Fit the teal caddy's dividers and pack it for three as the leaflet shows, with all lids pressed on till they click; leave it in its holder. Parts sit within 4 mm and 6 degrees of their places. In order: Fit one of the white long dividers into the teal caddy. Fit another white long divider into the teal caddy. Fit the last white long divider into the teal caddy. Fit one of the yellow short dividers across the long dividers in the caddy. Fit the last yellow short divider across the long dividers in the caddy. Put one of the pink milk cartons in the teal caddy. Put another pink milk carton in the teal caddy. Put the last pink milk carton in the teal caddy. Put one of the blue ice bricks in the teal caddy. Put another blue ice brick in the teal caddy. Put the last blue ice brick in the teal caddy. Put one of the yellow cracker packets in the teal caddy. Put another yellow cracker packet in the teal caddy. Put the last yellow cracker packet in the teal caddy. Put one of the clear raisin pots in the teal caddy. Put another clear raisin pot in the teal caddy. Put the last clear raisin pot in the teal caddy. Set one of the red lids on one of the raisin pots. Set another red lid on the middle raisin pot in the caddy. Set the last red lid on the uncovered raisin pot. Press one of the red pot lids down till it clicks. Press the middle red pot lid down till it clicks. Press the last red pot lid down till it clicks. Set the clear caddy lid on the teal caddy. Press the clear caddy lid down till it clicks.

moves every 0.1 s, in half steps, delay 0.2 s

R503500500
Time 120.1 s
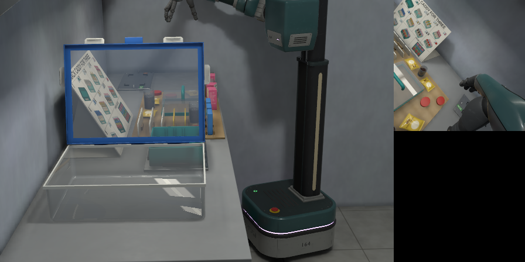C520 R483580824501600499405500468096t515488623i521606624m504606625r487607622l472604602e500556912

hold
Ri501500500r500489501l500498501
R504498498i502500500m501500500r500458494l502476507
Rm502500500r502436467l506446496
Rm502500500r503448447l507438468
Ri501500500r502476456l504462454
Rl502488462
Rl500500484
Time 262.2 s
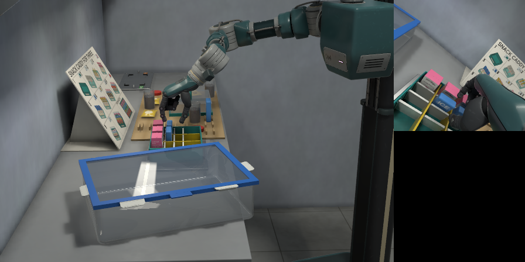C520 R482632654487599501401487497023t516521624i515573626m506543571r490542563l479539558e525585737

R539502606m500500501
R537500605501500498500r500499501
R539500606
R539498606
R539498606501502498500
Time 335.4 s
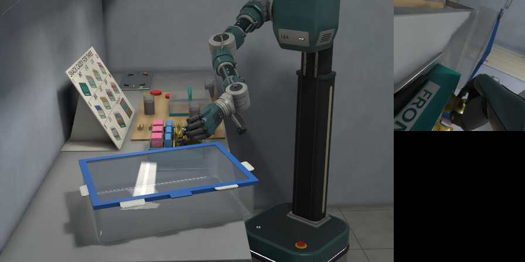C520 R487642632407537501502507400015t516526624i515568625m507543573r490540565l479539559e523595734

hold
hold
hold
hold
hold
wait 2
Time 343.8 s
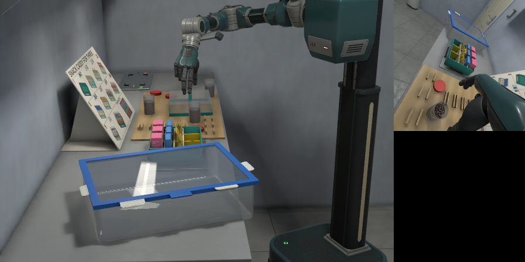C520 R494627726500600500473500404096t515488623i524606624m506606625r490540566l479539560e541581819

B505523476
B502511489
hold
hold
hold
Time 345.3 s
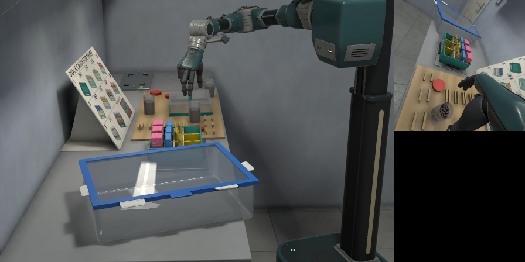C520 R496629726500600500458500409091t515493625i524598625m506600625r490540566l479539560e551582816

R499516504500512500500t500503500i500497500m500495500
R500514503500508500500t500501500i500501500m500499500
R502508501500504500500t500508500i500495500m500495499r500500499l500500499
R503502500500502500500t500501500i500499500m500498500r500500501l501500500
R501500498499502502500t500507500i500497500m500496500r501500500
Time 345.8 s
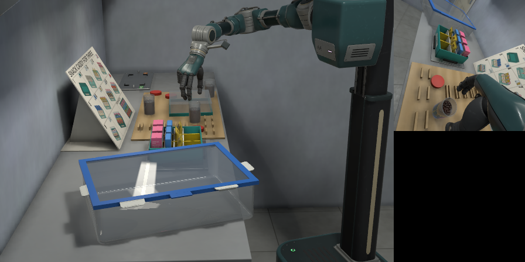C520 R495634728500600500448500414069t515505625i524588626m506589625r490540566l479539560e552583816

Rt500498500i500501500m500500501r500500501l500500501
R503498500500500500500t500499500
Rm500501500
hold
R502502497t500502500i500498500m500497500
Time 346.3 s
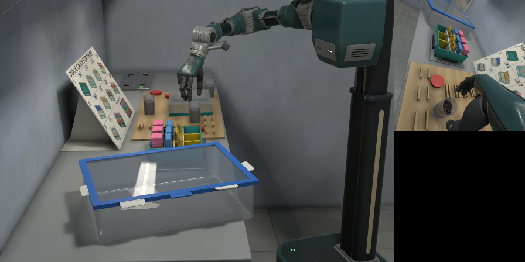C520 R495635728500600500447500415063t515508625i524586626m506586626r490540566l478539560e552583817

R506514495t500504500i500496500m500495500
R510526493502500501500m500495500
R509530494t500504500i500496500m500495500
R505528496t500504500i500495500m500495500
R502520497m500495500
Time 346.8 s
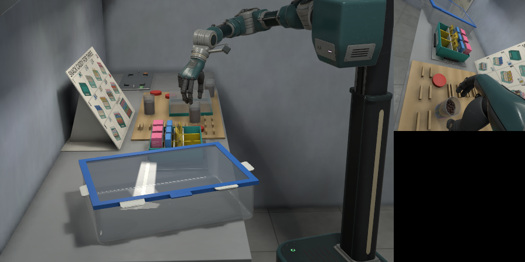C520 R496639727500600500447500415056t515511625i524583626m506581626r490540566l478539560e552584816

R502514497t500504500i500495500m500495500
Rt500504500i500495500m500494500
R503500500t500504500i500494500m500494500
Rt500505500i500494500m500494500
Rt500500499i500494500m500499500
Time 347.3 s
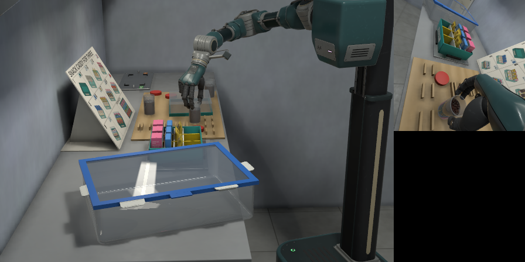C520 R496643727500600500447500415043t515517625i524575626m506573626r490540566l478539560e552586816

Ri500494499
Rt500503500i500498500m500497499
Rt500509499i500498499m500495498r500500499l501500499
Rt501512499i499497499m500494498r500500497l501500497
R501494498t500510499m500496499
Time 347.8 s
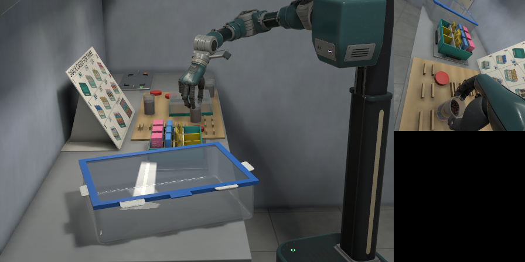C520 R496643727500600500447500415039t515517625i524570626m506571626r490540566l478539560e552585816

R502472497t500510499m500495499r500500497l501500497
R503450490r500500497l501501497
R502444457499496502500
R501454418500490500500t501510498i500496499r500500497l500500498
R499466394500488500500t501512498i500495499m500494498r500501497l500500498e435510430
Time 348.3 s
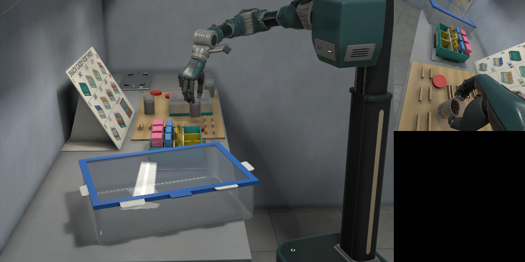C520 R496636726500600500447500415038t515518625i523570625m506571626r490540562l479540556e552584816

R499476387502486501500l500500498
R499478387502486501500r500501497l500501498
R502480387500486500500m500493498l500501498
R502480387499488502500r500501498
R502482387499488502500t501512498l500501499
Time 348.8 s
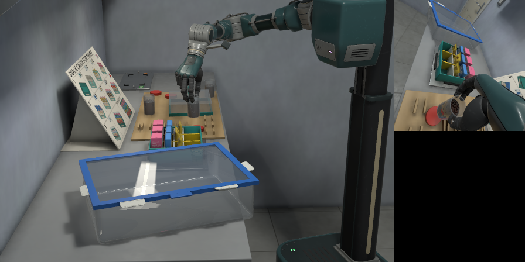C520 R495629698500600501458501409037t515518624i524570625m506571626r490541558l478540553e536587798

R499480387499488502500e461494399
R500482393500488500500t501513498i499494499r499501499e468490402
R500494420499490502500
R501508451499494502500
R502510477
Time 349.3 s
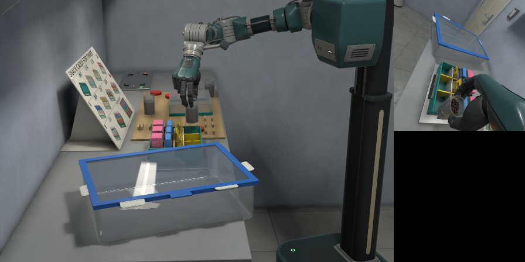C520 R494624667500600500469500405037t515518624i524570625m506571626r490542556l478541551e524587768

R504504488
R504502495
hold
hold
hold
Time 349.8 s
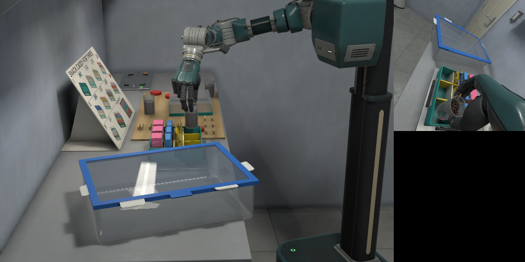C520 R494626664500600500470500405037t515518624i524570625m506571626r489542556l478541551e524588765

hold
R501500498501498498500
R502506497
R502516497501500498500
R504528498
R503538500
R503546500
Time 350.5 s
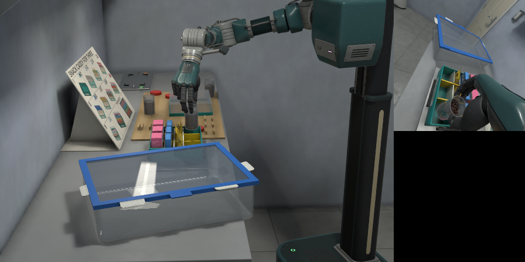C520 R494628664501600500470501404037t515518624i524570625m506571626r489542556l478541551e524589764

R504544498
R504538498
R504528498
R503518500
R503508500
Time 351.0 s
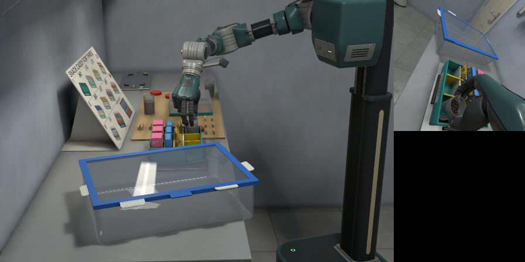C520 R494639664501600501470501405037t515518624i524570625m506571626r489542556l478541551e526594764

R501502498
hold
hold
Rt501509499i499496499m500495498
Rt500503500i500499500m500498500
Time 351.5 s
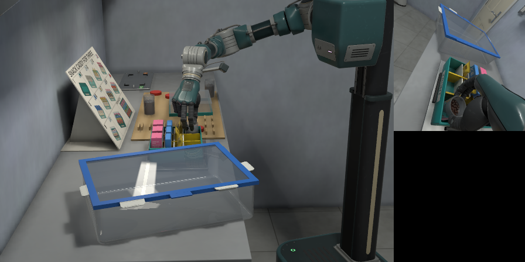C520 R494642664501600501470501405037t515518624i524570625m506571626r489542556l478541551e526595764

Rt500499500i500501500m500501500
R503500500t500499500i500502500m500502500
Rt500499500i500502500m500502500
Rt500498500i500502500m500502500
Rt500496500i500504500m500504500
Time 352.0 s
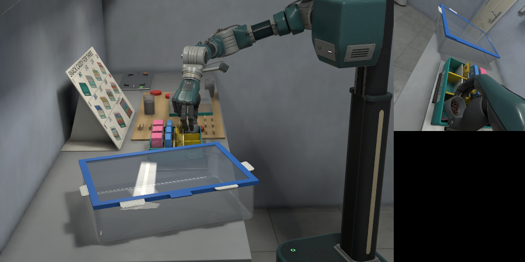C520 R494642664501600501470501405041t516516625i524572625m506573626r489542556l478541551e526595764

hold
Rt500499500i500505500m500504500r500498502l501499502
Rt500502500i500503500r500498506l500499503
Rr500500505l501497504
Rr500500503l501499505
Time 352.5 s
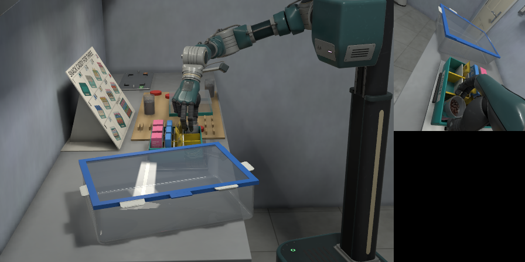C520 R494642664501600501470501405049t515513625i524577626m506577626r490541557l478541552e526595764

Rr500500502
Rr500500502l500500503
hold
R503494500t499498500i500503500m500502500r500500502l500500502
R503472500t499492500i500508500m500508500r500500502
R498446506502502501500e491470506
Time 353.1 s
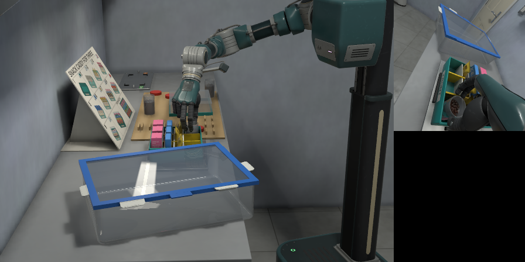C520 R494642664501600501470501405048t516515625i524578626m506578626r490541563l478539558e526595764

R486436532502512501500t500495500r500500501e493462527
R471444563503522502500r500499501
R458468586505530504500
R454492595505534504500
R453506600504536505500
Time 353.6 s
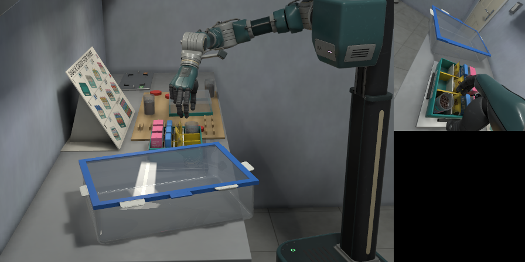C520 R491630671500600502462501407063t515508625i524586626m506586626r490541565l478539560e525589770

R453506600505536506500
R453506600506534505500e521488558
R453504600505534504500e522488554
R452504601505536504500e523490549
R454506603505536506500e522492544
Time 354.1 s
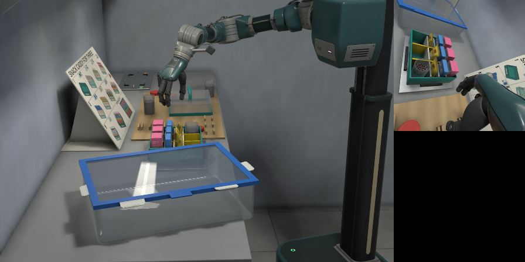C520 R477630700497600507433503426063t515508625i524586626m506586626r490540566l478539560e532586790

R455506601505536506500
R455504601505536506500
R453504600506536505500
R455504601505536504500
R455504601504536505500
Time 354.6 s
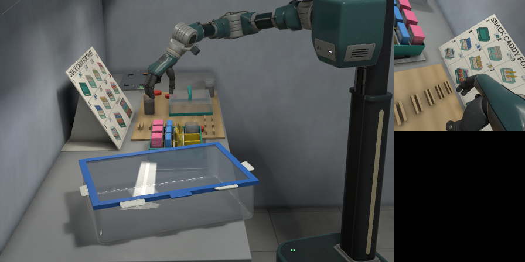C520 R465631726496599511414502449063t515508625i524586626m506586626r490540566l478539560e537585799

R456504597505534506500e513490520
R469512569505524504500e507494510
R482518541503516502500
R493516520
R497506508502504501500
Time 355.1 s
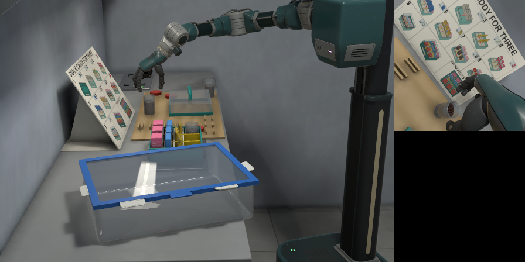C520 R453634752497599516402500478063t515508625i524586626m506586626r490540566l478539560e541584805

R500500503
hold
hold
hold
R505512496t500504500i500495500m500495500
R505524496
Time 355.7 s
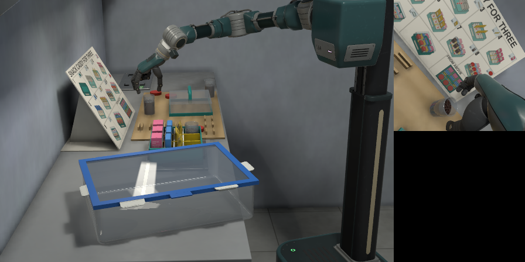C520 R452636754497598517402500481063t515508625i524586626m506586626r490540566l478539560e541584805

R505530496t500504500i500495500m500495500
R504526498t500504500i500495500m500494500
R504518498t500504500i500495500m500494500
R501512498i500495500m500494500
R501504498t500504500i500495500m500494500
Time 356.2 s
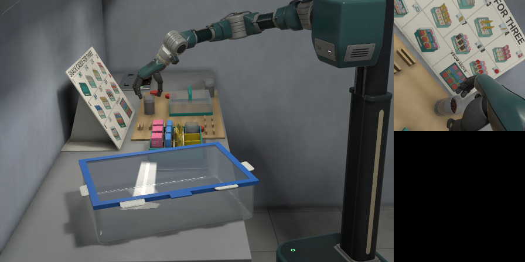C520 R453642754497598517402500481051t515513625i524579626m506579626r490540566l478539560e541587804

Rt500504500i500494500m500494500
Rt500504500i500494500m500494500
Rt500505500i500494500m500499500
Rt500501500i500499500m500498499
Rt500506499i499498499m500496498l501500499
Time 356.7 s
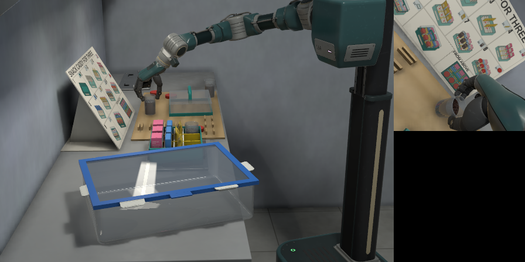C520 R453643753497598517402500481040t515517625i524571626m506571626r490540566l478539560e541587804

Rt501510498i499496499m500494498r500500497l501500497
Rt501513498i499494499m500493498
R503494500r500500497
R504470498t500513498i499493499m500493498r500500497l501500498
R505444494500498500500l501501498
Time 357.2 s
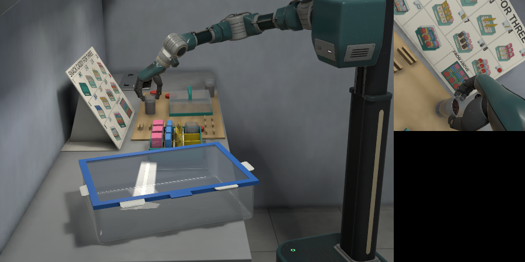C520 R453643753497598517402500481038t516518624i524570626m506570625r490540564l479539557e541587804

R514426471500490500500r500500497l501501498
R526426445500484500500r500501497l500500498
R536444417500476500500
R541468401500472500500r500501497l500500498e481494476
R546482395500468500500e479496472
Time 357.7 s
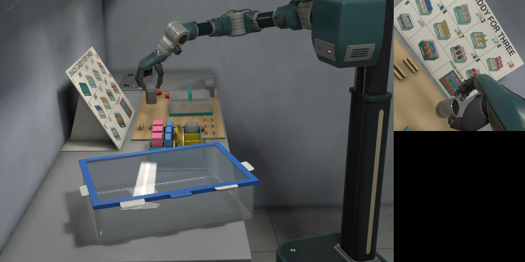C520 R455630748496599517403500475037t515518624i524570626m506570625r490540560l479540554e540583804

R546484395500468500500e478498469
R546484395500468500500r500501499l500501499
R546484395500468500500
R546484395498468499500
R545484396498470499500r500501499l500501499
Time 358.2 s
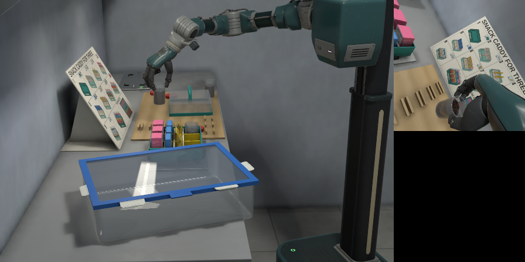C520 R466624721491598515414500449037t515518624i524570626m506570625r490541557l479540552e534582796

R545484396500470500500e475500447
R546484395500468500500e474494441
R546484395500468500500
R546484397500468500500
R546484397500468500500
